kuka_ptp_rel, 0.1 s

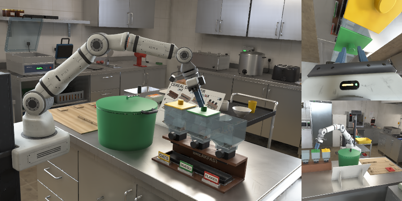R joints 59 41 59 -5 56 11, 437 -652 311, 16 -39 -91, 93 37 0, 36. Torso joints 589. Base. Camera -748 -1238 641, 78 57 -25, 60 -80 5

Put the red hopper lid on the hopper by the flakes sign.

PTP_REL {A1 -1.05, A2 -2.36, A3 3.27, A4 0.52, A5 -0.98, A6 0.18}
